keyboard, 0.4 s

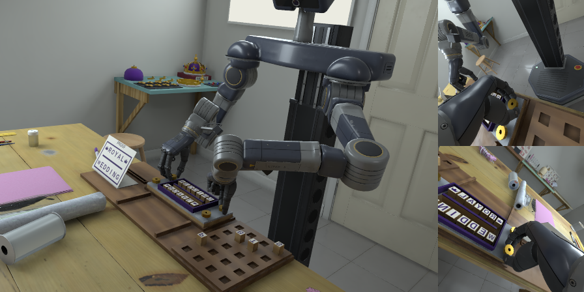R -98 477 1098, -4 100 -5, -76 -7 -65, 20, tips 15 30 124, 24 64 125, 7 65 125, -10 42 57, -22 41 51. L 65 478 913, 0 100 6, 0 6 -100, 19, tips 17 -31 124, 23 -64 125, 6 -65 125, -10 -41 57, -22 -41 52. Base. Camera 530, 3 32 95, 99 -10 0

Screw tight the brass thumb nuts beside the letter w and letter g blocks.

R> d1 s1 e8 z4 thumb -1 -4 0 index 0 4 0 middle 0 4 0 ring 1 -1 1 little 0 -1 1 L> a1 e8 z7 thumb 0 6 0 index 0 -5 0 middle 0 -6 0 ring 0 1 1 little -1 1 0
